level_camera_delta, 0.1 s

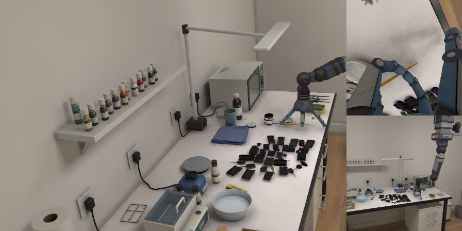R 547 959 1907, -3 100 1, -32 0 -95, 0, tips 0 -8 130, 106 0 136, 0 6 129, -105 0 137. Base. Camera 1731, -5 40 92, 99 13 0

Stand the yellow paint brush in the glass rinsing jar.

R500487500500500500500t500503498i493500504m500494496r505500503
